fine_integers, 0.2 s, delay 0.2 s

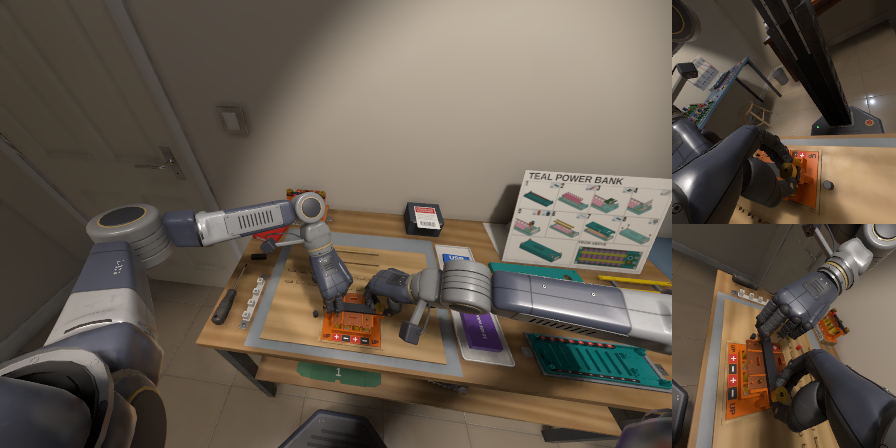R 377 -63 947, 0 0 -100, 59 81 0, 17, tips 14 30 124, 24 63 125, 6 62 125, -10 43 56, -22 42 51. L 378 64 946, 0 -1 -100, 81 59 0, 17, tips 15 -31 124, 23 -62 125, 6 -63 125, -10 -43 56, -22 -42 51. Base. Camera 117 11 1463, 71 9 -69, 13 -99 0
37733,-6301,94652,-9744,-29861,-1,1715,1385,3048,12397,2394,6297,12508,579,6230,12482,-1000,4265,5631,-2167,4159,5114,37764,6407,94585,14172,27996,-111,1685,1507,-3074,12414,2349,-6243,12451,585,-6274,12487,-986,-4301,5603,-2182,-4175,5091,0,0,0

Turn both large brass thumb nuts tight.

37695,-6324,94705,-19092,-24972,43,264,1692,3733,12200,2313,5891,12401,574,5904,12371,-971,4206,5680,-2131,4160,5116,37687,6361,94650,23965,20286,104,189,1531,-4062,12126,2327,-6064,12370,583,-5964,12371,-1010,-4264,5563,-2125,-4099,5116,-23,3,-2
